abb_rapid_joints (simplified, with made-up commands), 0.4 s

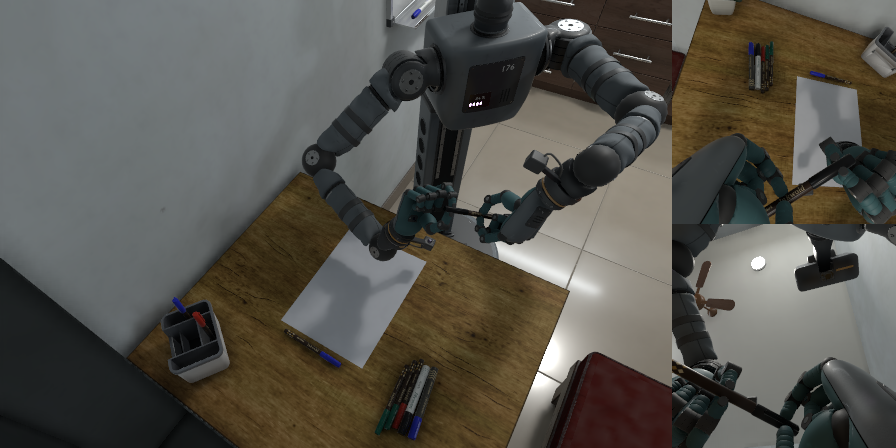R joints 16 57 -40 96 -145 -83 151, 414 -199 1017, 73 34 60, -69 32 65, 0, tips 15 36 106, 19 55 108, 7 45 62, -10 42 56, -22 42 51. L joints 92 4 -74 62 111 -82 56, 412 -144 976, -73 -37 -57, -68 41 60, 0, tips 16 -36 107, 19 -55 108, 7 -45 63, -10 -43 56, -22 -42 51. Torso joints 624. Camera 885 -458 1656, -61 6 -79, 20 98 -8
T_ROB_R: MoveAbsJ [15.9,57.3,-40.2,96.1,-144.9,-83.1,150.7], v10, fine, tool0;
T_ROB_R: g_MoveTo 0.0;
T_ROB_R: Set_thumb [15.3,35.6,105.5];
T_ROB_R: Set_index [18.8,54.7,108.3];
T_ROB_R: Set_middle [6.7,44.8,62.5];
T_ROB_R: Set_ring [-10.0,42.1,56.2];
T_ROB_R: Set_little [-21.7,41.5,51.4];
T_ROB_L: MoveAbsJ [92.3,3.8,-74.4,62.0,110.6,-81.6,55.5], v10, fine, tool0;
T_ROB_L: g_MoveTo 0.0;
T_ROB_L: Set_thumb [16.1,-36.3,106.8];
T_ROB_L: Set_index [18.7,-54.7,108.0];
T_ROB_L: Set_middle [6.7,-45.1,63.0];
T_ROB_L: Set_ring [-9.9,-43.2,55.8];
T_ROB_L: Set_little [-22.0,-41.6,51.3];
Set_torso [623.9];

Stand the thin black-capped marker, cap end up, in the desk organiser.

T_ROB_R: MoveAbsJ [15.7,58.0,-40.1,96.2,-144.6,-83.3,151.1], v10, fine, tool0;
T_ROB_R: Set_thumb [20.1,52.3,94.9];
T_ROB_R: Set_index [22.5,37.2,95.8];
T_ROB_R: Set_middle [6.7,44.8,62.4];
T_ROB_R: Set_ring [-10.5,41.7,56.8];
T_ROB_R: Set_little [-21.3,41.5,51.4];
T_ROB_L: MoveAbsJ [92.6,3.0,-74.2,61.7,110.8,-81.4,55.7], v20, fine, tool0;
T_ROB_L: Set_thumb [20.7,-53.1,98.5];
T_ROB_L: Set_index [23.7,-36.7,93.0];
T_ROB_L: Set_middle [6.7,-44.4,63.0];
T_ROB_L: Set_ring [-10.0,-43.4,55.5];
T_ROB_L: Set_little [-20.9,-40.8,51.1];
